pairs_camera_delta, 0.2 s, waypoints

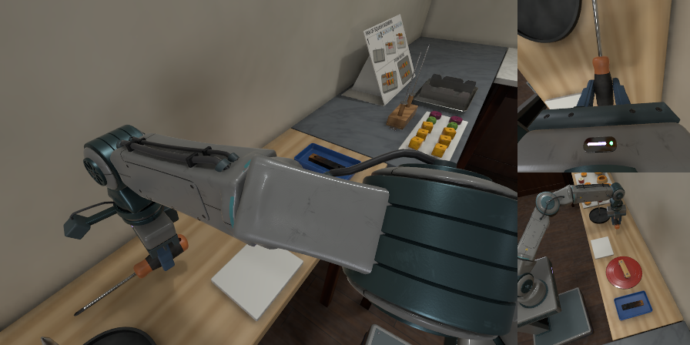R -178 153 503, 2 78 63, -66 -46 59, 33. Base. Camera 507, -2 -78 -63

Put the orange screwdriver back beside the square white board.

position x=+45 y=-2 z=-16 rotation rx=-0.7 ry=-22.9 rz=-18.6 grip=-10 | base forward=+0 left=+0 turn_left=+0.0
